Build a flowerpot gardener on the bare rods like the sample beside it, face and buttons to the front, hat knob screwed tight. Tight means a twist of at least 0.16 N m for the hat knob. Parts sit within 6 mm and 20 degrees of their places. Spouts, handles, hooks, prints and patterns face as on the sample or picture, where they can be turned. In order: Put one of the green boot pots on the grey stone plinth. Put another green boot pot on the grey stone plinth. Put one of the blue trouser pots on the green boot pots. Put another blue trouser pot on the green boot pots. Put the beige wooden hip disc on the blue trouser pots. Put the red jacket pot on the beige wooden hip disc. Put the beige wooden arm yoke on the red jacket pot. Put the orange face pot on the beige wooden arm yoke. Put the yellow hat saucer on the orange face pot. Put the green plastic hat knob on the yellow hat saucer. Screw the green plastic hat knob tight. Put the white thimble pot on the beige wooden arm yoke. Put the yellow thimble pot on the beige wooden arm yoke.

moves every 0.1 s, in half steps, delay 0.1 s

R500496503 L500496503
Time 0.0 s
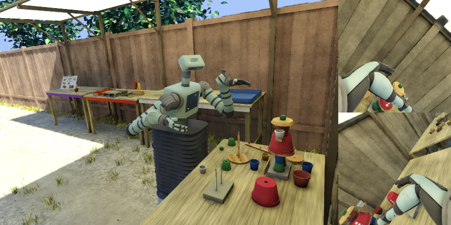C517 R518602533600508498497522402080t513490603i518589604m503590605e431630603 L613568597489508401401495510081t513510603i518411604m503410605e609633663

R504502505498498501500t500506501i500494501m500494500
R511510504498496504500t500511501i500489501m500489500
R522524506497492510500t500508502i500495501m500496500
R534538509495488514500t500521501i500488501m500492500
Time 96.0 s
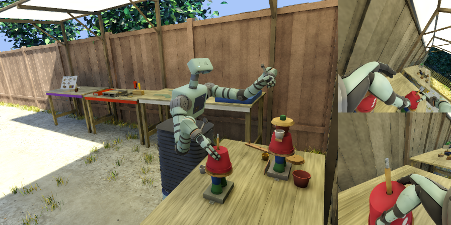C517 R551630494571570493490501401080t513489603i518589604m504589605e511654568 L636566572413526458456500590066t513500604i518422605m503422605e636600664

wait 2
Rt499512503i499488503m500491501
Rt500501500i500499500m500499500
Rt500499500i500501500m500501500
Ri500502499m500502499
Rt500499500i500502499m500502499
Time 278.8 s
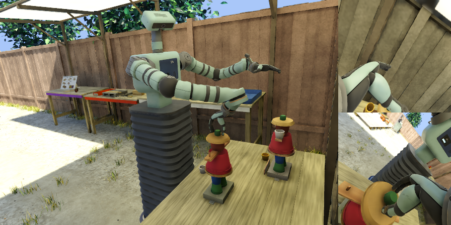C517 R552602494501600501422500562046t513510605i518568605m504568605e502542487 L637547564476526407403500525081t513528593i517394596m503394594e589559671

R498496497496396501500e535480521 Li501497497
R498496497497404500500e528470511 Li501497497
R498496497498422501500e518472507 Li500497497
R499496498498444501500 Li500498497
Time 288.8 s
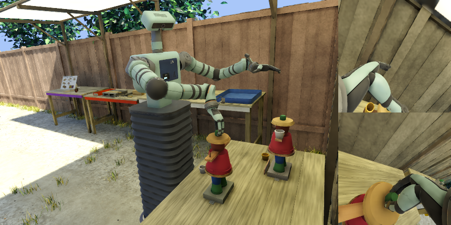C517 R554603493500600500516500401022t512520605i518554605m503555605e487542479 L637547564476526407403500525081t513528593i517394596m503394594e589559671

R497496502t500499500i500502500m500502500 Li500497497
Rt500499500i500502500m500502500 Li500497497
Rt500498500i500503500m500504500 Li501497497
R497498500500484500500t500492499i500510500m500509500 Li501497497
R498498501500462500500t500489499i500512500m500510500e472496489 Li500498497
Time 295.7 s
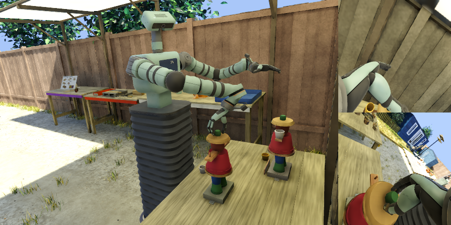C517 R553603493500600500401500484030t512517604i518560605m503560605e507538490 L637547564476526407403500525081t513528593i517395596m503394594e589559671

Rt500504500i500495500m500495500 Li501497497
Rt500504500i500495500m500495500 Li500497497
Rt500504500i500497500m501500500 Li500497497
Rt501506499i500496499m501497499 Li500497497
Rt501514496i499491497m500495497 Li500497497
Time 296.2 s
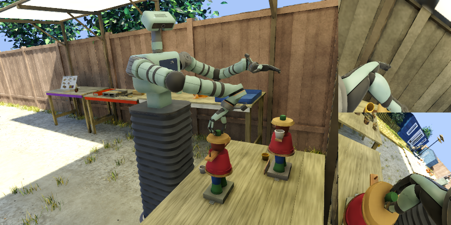C517 R553603493500600500401500484023t513520605i518556606m503557606e507538490 L637547564476526407403500525081t513528593i518395596m503394594e589559671

R497498502500504500500t502521493i499486495m500492496 Li500497497
R497496502500524500500t502520494m500492497 Li500497497
R496496501500548500500i499486495m500491497 Li500497497
R496496501500574500500t502520494 Li500497497
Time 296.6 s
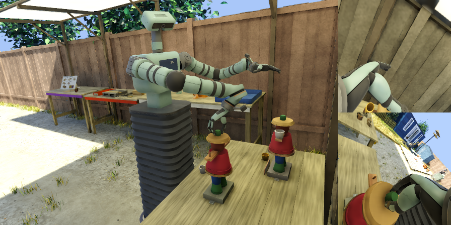C517 R553603493500600500400500502020t513522604i518554605m503556605e508538490 L637547564476526407403500525081t513528593i517394595m503394594e589559671

R497496502500592500500 Li501497497
R498496501500600500500 Li501498497
R497498502500602500500 Li500498497
R497498502502602499500 Li500498497
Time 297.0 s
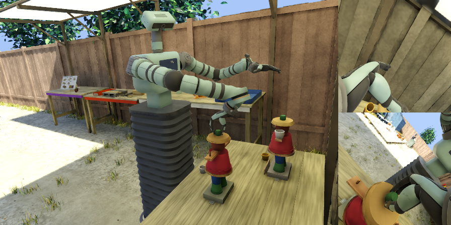C517 R553603494499600500428500569020t513521604i518554605m503555605e504537487 L637547564476526407403500525081t513528593i518395596m503394594e589559671

R497498502500602497500 Li500497497
R497498502500602500500 Li500497497
R497498502500602500500 Li500497497
R498498501500602497500 Li500497497
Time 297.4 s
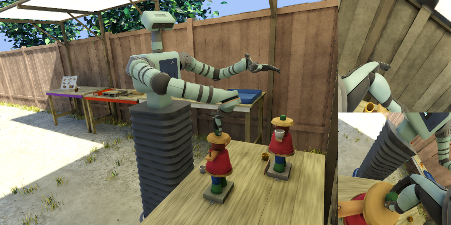C517 R553603494499600500488500599020t513521604i518554605m503555605e493538480 L637547563476526407403500525081t513528593i517395596m503394594e589559671

R500498503500600497500 Li500497497
R500498503502600499500
R500498503500600500500 Li501497497
R500498500499596498500e456456488 Li501497497
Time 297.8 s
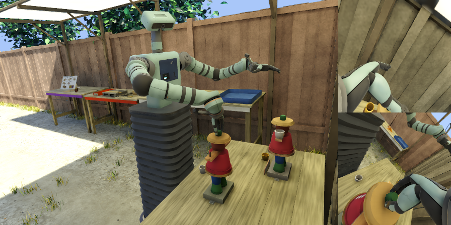C517 R553603494499600500561501579020t513521604i518554605m503555605e475536474 L637547563476526407403501525081t513528593i517395596m503394594e589559671

R500498500499588498500t501521493m501492498 Li500497497
R498498501499580498500 Li500497497
R498498504502572499500e489488498 Li500497497
R498498504502570499500e478544501 Li500497497
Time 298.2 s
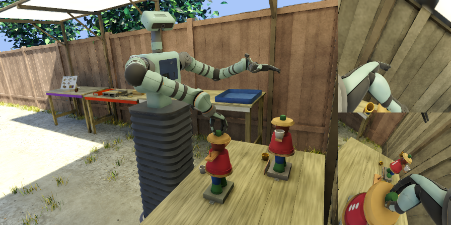C517 R553603494499600500596501527020t512522604i518554605m503555606e469525472 L637547564476526407403500525081t513528593i518394595m503394594e589559671

R500498500500582500500 Li500498497
R499498496499596498500 Li500498497
R499498496497602500500 Li500498497
R502498499497604500500 Li501497497
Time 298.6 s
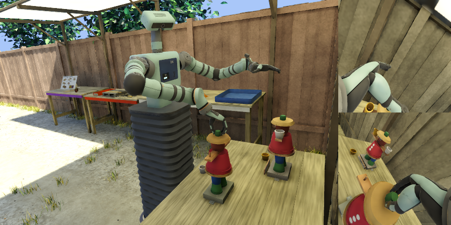C517 R553603494499600501593501463020t512522604i518554605m503555606e466535472 L637547563476526407403501525081t513528593i517395596m503394594e589559671

R502498499497604500500 Li501497497
R499498498498602501500 Li500497497
R499498498498588501500 Li500497497
R497498500498570501500e560506520 Li500497497
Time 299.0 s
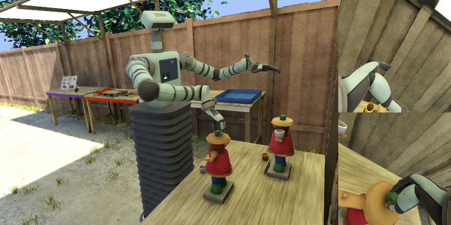C517 R554603493500600501542501409020t512522604i518554605m503555606e479543476 L637547563476526407403500525081t513528593i518395596m503394594e589559671

R496496501498544501500 Li500497497
Li500497497
Li500497497
Li500497497
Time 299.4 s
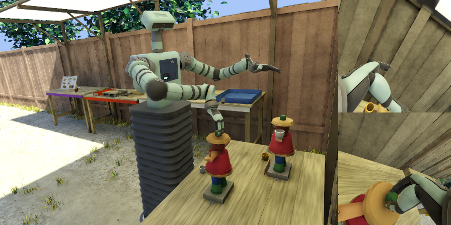C517 R554603493500600500516500401020t512522604i518554605m503555606e487544479 L637547564476526407403500525081t513528593i517394596m503394594e589559671

Li500497497
Li501497497
Li501498497
Li500498497
Li500498497
Li500497497
Li500497497
R497496500t501512497i500493498m501495498 Li500497497
Rt500501500i500499500m500499500 Li500497497
Rt500499500i500501500m500501500 Li500497497
Rt500499500i500502500m500502500 Li501497497
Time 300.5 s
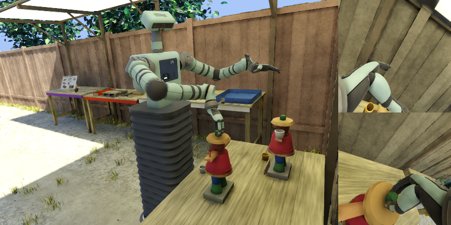C517 R554603493500600500517500401024t512519604i518555605m503557606e487543479 L637547564476526407403500525081t513528593i517395596m503394594e589559671

Rt500499500i500502500m500503500 Li501497497
R497498500t500498500i500503500m500503500 Li500497497
R497498500500488500500t500493500i500508500m500508500 Li500497497
R498498501500466500500t501489499i500511500m500511499 Li500497497
R498498501500442500500t501492500i500509500 Li500497497
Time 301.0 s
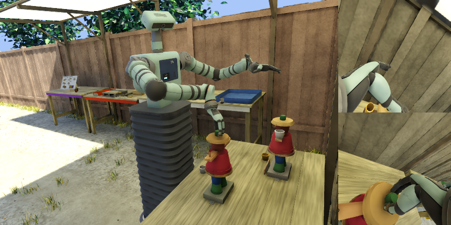C517 R554603493500600500524500403034t512515605i518561605m503562606e486544479 L637547564476526407403500525081t513528593i518394595m503394594e589559671

R496498501500418500500t501497500m500504500 Li500498497
R497496502502404499500e428476476 Li500498497
R497496502502398499500t500501500i500501500 Li500498497
R497498502502396499500 Li500497497
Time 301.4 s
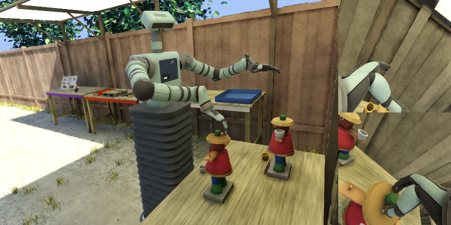C517 R554603494499600500582501443046t513510604i518568605m503569606e470540474 L637547563476526407403500525081t513528593i517395596m503394594e589559671

R495498504502396499500 Li501497497
R497496502502402499500e487450492 Li501497497
R498496501502412499500 Li500497497
R500496500502422499500 Li500497497
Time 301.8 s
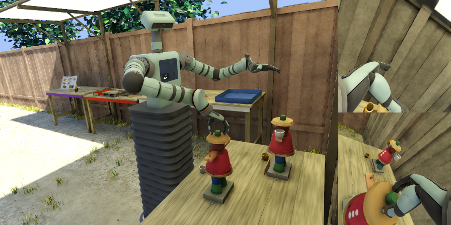C517 R553603494499600500600501505046t513510604i518568605m503568606e465533472 L637547563476526407403501525081t513528593i518395596m503394594e589559671

R499496498500420500500 Li500497497
R497496500500412500500 Li500497497
R497496502502404499500 Li500497497
R495496504504400499500 Li500497497
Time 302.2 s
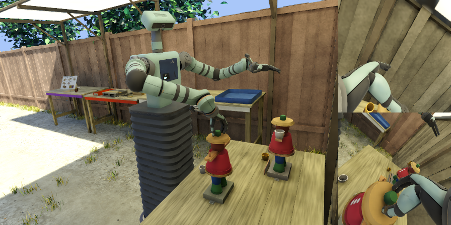C517 R553603494499600499577502564046t513510604i518568605m503568606e469531472 L637547563476526407403500525081t513528593i517394596m503394594e589559671

R497496502502398499500 Li500497497
R497496502500398500500 Li501497497
R497496502500396500500 Li501497497
R497496502498396501500e592502537 Li500498497
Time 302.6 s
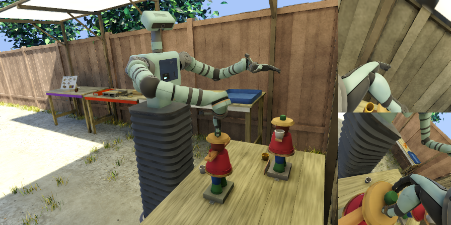C517 R553603494500600501511499599046t513510604i518568605m503568606e481539476 L637547563476526407403500525081t513528593i518394595m503394594e589559671

R498498501498398501500 Li500498497
R497496500497398500500 Li500498497
R496496498497396500500 Li500497497
R496498498496396501500 Li500497497
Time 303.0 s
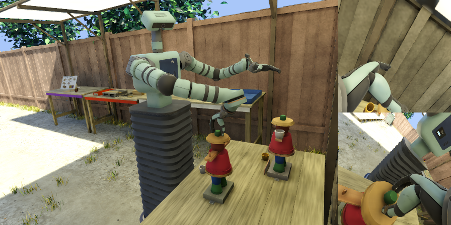C517 R553603494501600502430499572046t513510604i518568605m503568606e502540486 L637547564476526407403500525081t513528593i518395596m503394594e589559671

R498498497496398501500 Li500497497
R498496497496398501500e530492520 Li500497497
R499496498497408500500e517486510 Li500497497
R497496500497426500500 Li501497497
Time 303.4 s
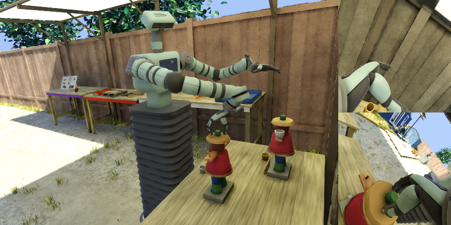C517 R553603493500600501401500513046t513510604i518568605m503568606e507539490 L637547564476526407403500525081t513528593i517395596m503394594e589559671

R496496498498452501500e504492502 Li501497497
R497498500498480501500 Li500497497
R497498500 Li500497497
Li500497497
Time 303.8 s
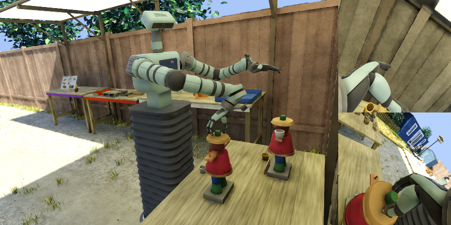C517 R553603493499600500401500483046t513510604i518568605m503568606e508537490 L637547564476526407403500525081t513528593i518394596m503394594e589559671

Li500497497
Li500498497
Li500498497
Li500498497
Li501497497
Li501497497
Li500497497
Li500497497
Li500497497
Li500497497
Li500497497
Li500497497
Li500497497
Li500497497
Li501497497
Li501497497
Li500498497
Li500498497
Li500498497
Li500497497
Li500497497
Li500497497
Li500497497
hold
Li501497497
Li501497497
Li500497497
Li500497497
Rt500504500i500496500m500496499 Li500497497
Rt500505500i500495500m500494499 Li500497497
Rt500505500i500495500 Li500498497
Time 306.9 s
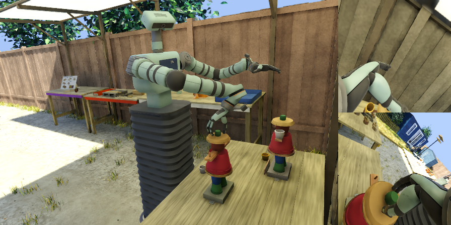C517 R553603493500600500401500484040t513512604i518565605m503565605e508537490 L637547564476526407403500525081t513528593i518394595m503394594e589559671

Rt500504500i500495500m500495500 Li500498497
Rt500504500i500495500m500496500 Li500498497
Rt500504500i500495500m500496500 Li501497497
Rt500504500i500495500m500496500 Li501497497
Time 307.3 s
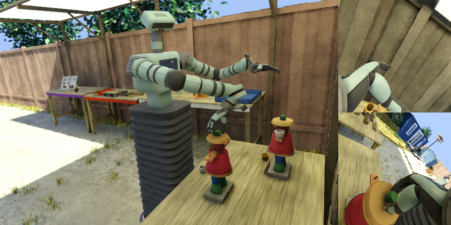C517 R553603493500600500401500484031t513517604i518560605m503560605e508537490 L637547564476526407403500525081t513528593i517395596m503394594e589559671

Rt500504500i500495500m500496500 Li500497497
Rt500504500i500495500m500496500 Li500497497
Rt500504500i500501500m500496500 Li500497497
Rt500505499i500496499m501499500 Li500497497
Rt501513496i499491497m501497498 Li500497497
Rt501517495i499487496m501495498 Li500497497
Rt501514496i499490497m500495498 Li500497497
R497496500502506499500t501514496i499489497m500494498 Li500497497
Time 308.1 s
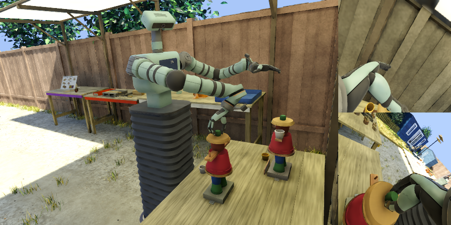C517 R553603493499600500401499484021t513522604i518555605m504557605e508537490 L637547564476526407403500525081t513528593i517394596m503394594e589559671

R497496500502528499500 Li501497497
R497496502500554500500t501515496 Li501498497
R497496502499578498500i500489497 Li500498497
R497498502499594498500t501516495m500494498 Li500498497
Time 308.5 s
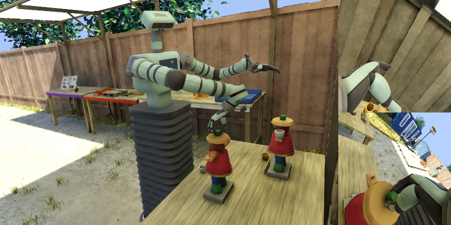C517 R553603493500600500401500513021t513522604i517555605m503556605e508536490 L637547564476526407403500525081t513528593i518394596m503394594e589559671

R497498502500600500500t501517495i500488496 Li500497497
R497498502500602500500t502519494i499487496m500493498 Li500497497
R497498502502602499500t502520493i499486495e448516466 Li500497497
R497498502502602499500 Li500497497
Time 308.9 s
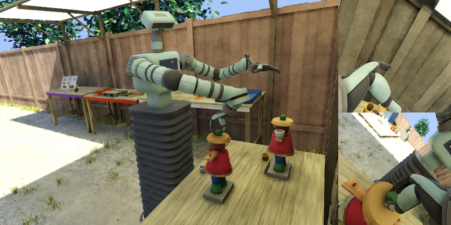C517 R553603494500600499430500572020t513522604i519554605m503556605e504536486 L637547564476526407403500525081t513528593i518395596m503394594e589559671

R498498501502602499500 Li500497497
R498498501500602500500t502520494 Li501497497
R498498501499602498500 Li501497497
R498498501499600498500e420484472 Li500497497
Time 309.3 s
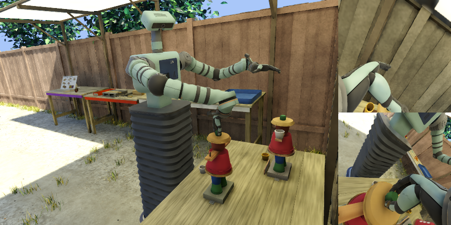C517 R553603494499600500511500599020t513522604i519554605m503556605e483538476 L637547563476526407403500525081t513528593i518394596m503394594e589559671

R498498501499600498500 Li500497497
R498498501499600498500 Li500497497
R498500501499594498500 Li500497497
R500500500499586498500e485440494 Li500498497
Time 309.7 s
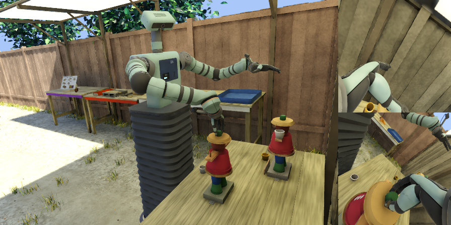C517 R553603494499600499571501571020t513522604i519554605m503556605e471533473 L637547563476526407403501525081t513528593i518394595m503394594e589559671

R498500501502578499500 Li500498497
R498500504502570499500e489494498 Li500498497
R500500503500568500500e474548499 Li500497497
R499498498500582500500 Li501497497
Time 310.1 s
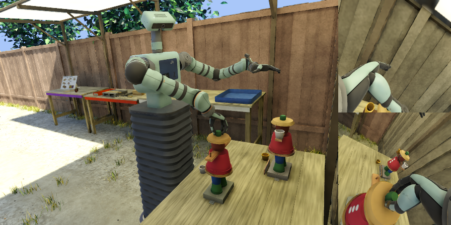C517 R554603494499600500598501519020t513522604i519554605m503556605e469525472 L637547564476526407403500525081t513528593i517395596m503394594e589559671

R499498496499596498500 Li501497497
R500498497499602498500 Li500497497
R502498499499604498500 Li500497497
R500498497497604500500 Li500497497
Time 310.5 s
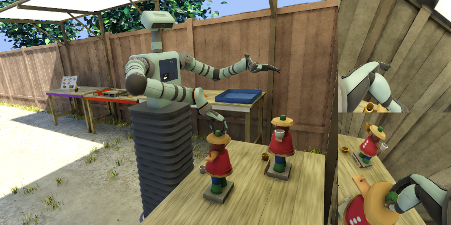C517 R554603493500600501583501444020t513522604i519554605m503556605e472538474 L637547563476526407403501525081t513528593i518395596m503394594e589559671

R499498498498602501500 Li500497497
R497498500498588501500e572514524 Li500497497
R496498501497568502500 Li500497497
R496498501498540501500 Li500497497
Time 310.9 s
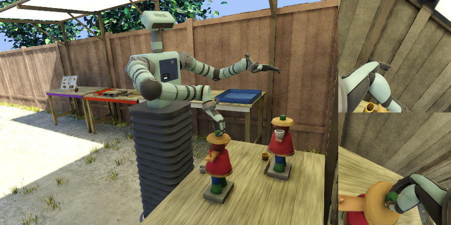C517 R554603493501600501534500406020t513522604i519554605m503556605e483542477 L637547564476526407403500525081t513528593i517394596m503394594e589559671

Rt503521493m501492497 Li501497497
Li501497497
Li500498497
Li500498497
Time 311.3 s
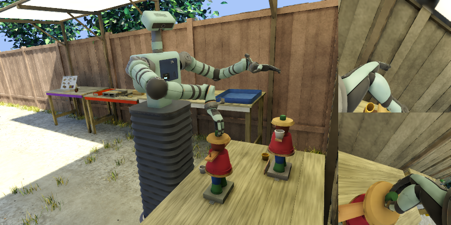C517 R554603493501600500517500401020t513522604i519554605m504556605e487542479 L637547564476526407403500525081t513528593i518394595m503394594e589559671

Li500498497
Li500497497
Li500497497
R497496500 Li500497497
Li500497497
Rt503519494i498489496m500493497 Li500497497
Rt501509498i499495499m500497499 Li501497497
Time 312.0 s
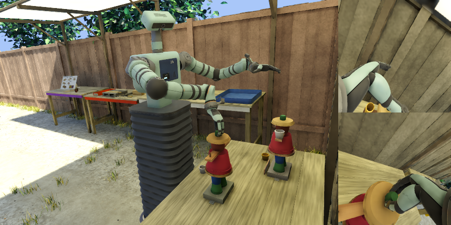C517 R554603493500600500517500401020t513522604i519554605m504556605e487542479 L637547564476526407403500525081t513528593i517395596m503394594e589559671

Rt499500500i501500500m500501500 Li501497497
R498498501t500499500i501501500 Li500497497
Rt500499500i500501500m500502500 Li500497497
Rt500499500i500502500m500502500 Li500497497
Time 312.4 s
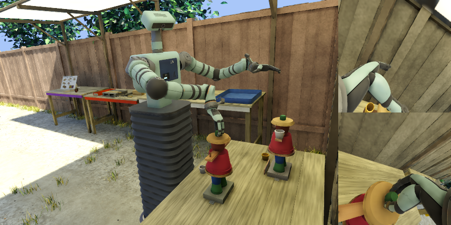C517 R554603493500600500517500401025t513519605i519556605m503558605e487542479 L637547564476526407403500525081t513528593i518394595m503394594e589559671

Rt500497500i500504500m500504500 Li500497497
R497496500500482500500t500491500i500510500m500509500 Li500498497
R498496501500458500500t499489499i499511500m500510500 Li500498497
R498498501500434500500t499493500 Li500498497
R497498502500412500500t500498500i499504500 Li501497497
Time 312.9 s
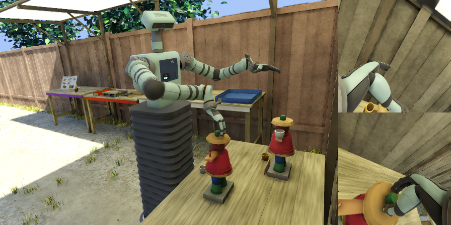C517 R554603493500600500545500410045t513510604i519567605m503568605e481542476 L638547564476526407403500525081t513528593i517395596m503394594e589559671

R496498501500400500500 Li501497497
R496498501502398499500e437466482 Li500497497
R497496502502396499500 Li500497497
R498496504502396499500 Li500497497
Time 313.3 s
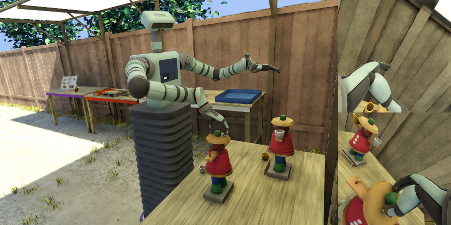C517 R554604494499600500590501457046t513510604i518568605m503569605e470538473 L637547563476526407403501525081t513528593i518395596m503394594e589559671

R497496502502406499500e495444494 Li500497497
R498496501502418499500 Li500497497
R500496497502426499500e517476500 Li500497497
R500494497500422500500e510526503 Li500497497
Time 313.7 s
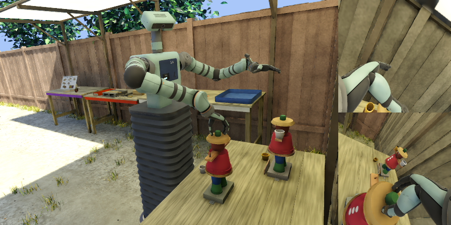C517 R554604494499600500595501530046t513510604i518568605m503569605e468527472 L637547563476526407403500525081t513528593i517394596m503394594e589559671

R497496500500414500500 Li500497497
R494496502502408499500 Li501497497
R495498504502402499500 Li501498497
R497496502502398499500 Li500498497
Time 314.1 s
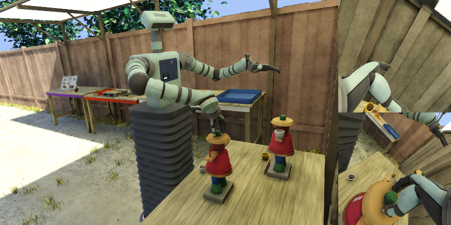C517 R553603494500600499562501578046t513510604i518568605m503569605e471535473 L637547563476526407403501525081t513528593i518394595m503394594e589559671

R497496502500396500500 Li500498497
R497496502500396500500 Li500497497
R498496501498398501500 Li500497497
R497496500497398502500e588494542 Li500497497
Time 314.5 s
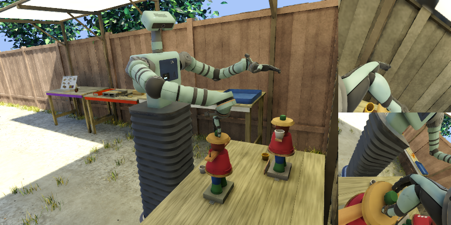C517 R553603494501600501489499599046t513510604i518568605m503569605e486541478 L637547563476526407403500525081t513528593i518395596m503394594e589559671

R497496500496398501500 Li500497497
R497496500497396500500 Li500497497
R496498498498396501500 Li501497497
R498498497496398501500e541488529 Li501497497
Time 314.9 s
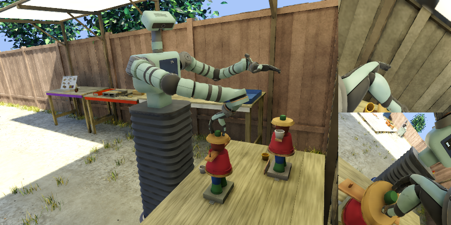C517 R553603494501600502422500563046t513510604i518568605m503569605e502540486 L637547564476526407403500525081t513528593i517395596m503394594e589559671

R498496497496398501500 Li500497497
R498496497497410500500 Li500497497
R499496498497428500500e505496504 Li500497497
R497496500497456500500 Li500497497
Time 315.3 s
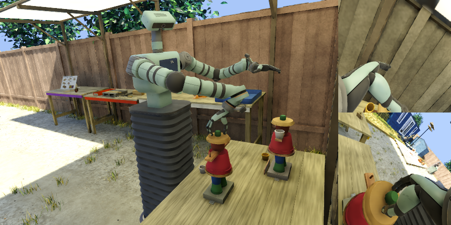C517 R553603493500600501400500491046t513510604i518568605m503569605e508538490 L637547564476526407403500525081t513528593i518394595m503394594e589559671

R497498500498482501500 Li500498497
Li500498497
Li500498497
Li500497497
R496496501 Li501497497
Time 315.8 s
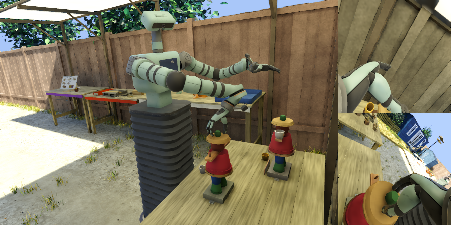C517 R553603493499600500401499483046t513510604i518568605m503569605e508538490 L637547564476526407403500525081t513528593i517395596m503394594e589559671

Li501497497
Li500497497
Li500497497
Li500497497
Li500497497
Li500497497
Li500497497
Li500497497
Li500497497
Li501497497
Li501498497
Li501498497
Li500498497
Li500497497
Li500497497
Li500497497
Li500497497
Li500497497
Li500497497
Li500497497
Li500497497
Li500497497
Li500497497
Li500497497
Li501498497
Rt500502500i500499500 Li501498497
Rt500506500i500495500m500495500 Li500498497
Li500497497
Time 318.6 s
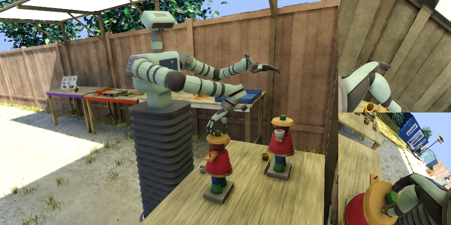C517 R553603493499600500401499483045t513510604i518568605m503569605e508538490 L637547564476526407403500525081t513528593i518395596m503394594e589559671

Rt499505500i500495500m500495500 Li500497497
Rt499504500i500495500m500495500 Li500497497
Rt500504500i500495500m500495500 Li500497497
Rt500504500i500495500m500495500 Li500497497
